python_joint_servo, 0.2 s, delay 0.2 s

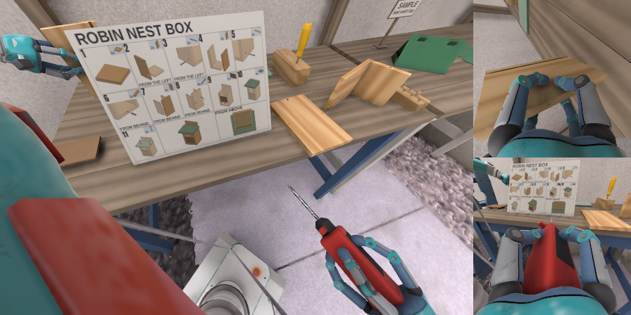R joints 21 44 -92 89 -136 -46 -58, 262 -96 915, 40 92 0, 65 -28 -71, 34, tips 0 -24 122, 22 0 122, 0 23 122, -26 0 122. L joints -20 43 44 66 101 -67 -35, 271 712 997, 83 -17 -53, -51 -62 -60, 16, tips 0 14 121, 16 0 122, 0 -16 123, -16 0 122. Torso joints 641. Base. Head 35 55. Camera 134 42 1224, 47 33 -82, 57 -82 0
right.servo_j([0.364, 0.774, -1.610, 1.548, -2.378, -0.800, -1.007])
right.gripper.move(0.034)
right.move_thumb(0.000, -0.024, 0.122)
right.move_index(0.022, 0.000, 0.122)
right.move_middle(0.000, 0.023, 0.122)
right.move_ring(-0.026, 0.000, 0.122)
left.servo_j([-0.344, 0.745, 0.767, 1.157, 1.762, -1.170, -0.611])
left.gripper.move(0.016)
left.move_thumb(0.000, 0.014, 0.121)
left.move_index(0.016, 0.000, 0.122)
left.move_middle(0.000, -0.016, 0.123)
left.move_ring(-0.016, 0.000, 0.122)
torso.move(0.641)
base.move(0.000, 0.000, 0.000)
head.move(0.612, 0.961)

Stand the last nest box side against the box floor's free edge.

right.servo_j([0.364, 0.775, -1.609, 1.550, -2.378, -0.799, -1.008])
right.gripper.move(0.019)
right.move_thumb(0.000, 0.015, 0.090)
right.move_index(-0.025, 0.001, 0.074)
right.move_middle(-0.002, -0.025, 0.072)
right.move_ring(0.024, 0.001, 0.070)
left.servo_j([-0.352, 0.749, 0.773, 1.173, 1.765, -1.172, -0.598])
left.gripper.move(0.001)
left.move_thumb(0.000, -0.019, 0.090)
left.move_index(-0.030, -0.001, 0.065)
left.move_middle(0.000, 0.030, 0.066)
left.move_ring(0.029, -0.001, 0.066)
